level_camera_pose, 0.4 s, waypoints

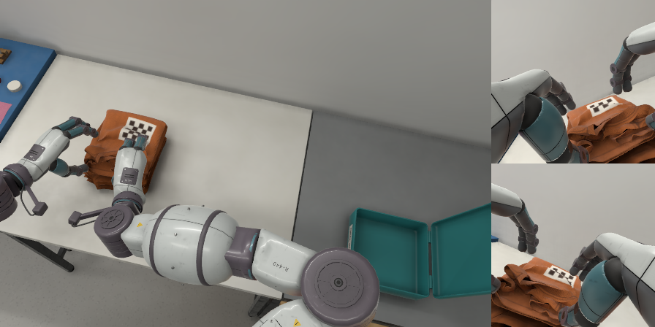R -234 858 456, -14 82 56, 17 -54 83, 61, tips 21 17 154, 30 99 155, 5 99 154. L -356 856 486, 37 82 45, -20 54 -82, 73, tips 21 -11 153, 30 -105 154, 6 -105 154. Base. Camera 986, 6 88 47, 100 -7 0
R441714364486582556517446583061t500500500i500500500m500500500 L411714371537582545480554418073t500500500i500500500m500500500 B500500500

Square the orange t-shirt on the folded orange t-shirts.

R441714363487582555517447583081t500489500i500511500m500512500 L411713371537582544479554418094t500512500i500488500m500488500
